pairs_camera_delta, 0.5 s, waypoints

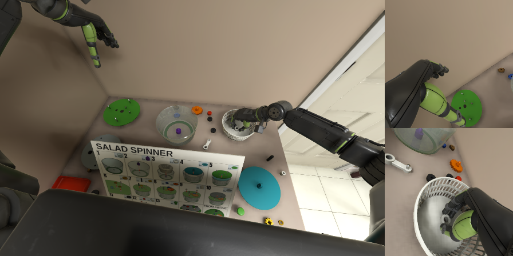R 222 -2 703, -1 55 83, -76 -54 35, 18, tips 15 29 124, 24 61 126, 6 61 125, -10 40 63, -21 39 57. L -277 -242 456, 0 55 83, -15 82 -55, 96, tips 15 12 123, 21 -106 124, 4 -106 125, -13 -107 122, -28 -104 102. Base. Head 9 56. Camera 609, 0 -56 -83

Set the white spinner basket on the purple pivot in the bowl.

R: position x=-5 y=-35 z=-52 rotation rx=+0.1 ry=-0.3 rz=-0.4 grip=-16 thumb thumb_x=+1 thumb_y=+8 thumb_z=-2 index index_x=-1 index_y=-6 index_z=-2 middle middle_x=+0 middle_y=-4 middle_z=-1 ring ring_x=+0 ring_y=+2 ring_z=-4 little little_x=+0 little_y=+2 little_z=-4 | L: position x=+0 y=+0 z=+0 rotation rx=+0.1 ry=+0.0 rz=+0.0 | base forward=+0 left=+0 turn_left=+0.0
